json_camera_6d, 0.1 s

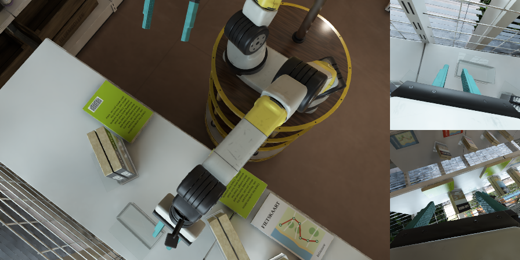R -78 -264 843, -24 89 39, 88 37 -31, 110. L -77 274 808, -34 60 72, -77 -62 16, 36. Camera 939, -1 -24 -97
{"right": {"position": [-0.078, -0.264, 0.843], "rotation": [0.418, -0.264, 0.869, 0.877, 0.367, -0.310], "gripper": 0.110}, "left": {"position": [-0.077, 0.274, 0.808], "rotation": [-0.544, 0.495, -0.678, -0.765, -0.624, 0.158], "gripper": 0.036}}

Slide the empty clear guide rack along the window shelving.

{"right": {"position": [-0.077, -0.265, 0.843], "rotation": [0.417, -0.264, 0.870, 0.877, 0.367, -0.309], "gripper": 0.110}, "left": {"position": [-0.084, 0.273, 0.819], "rotation": [-0.550, 0.491, -0.676, -0.759, -0.631, 0.160], "gripper": 0.022}}
